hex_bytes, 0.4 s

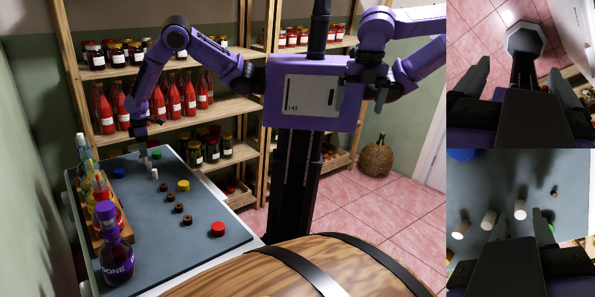R -339 595 1094, 0 100 0, -36 0 93, 38. L 374 283 777, 0 100 0, -98 0 18, 94. Base. Camera 1522, 0 47 88, 100 0 0

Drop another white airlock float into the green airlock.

7FF8018A9800800800AE9800800800800800800000800800800
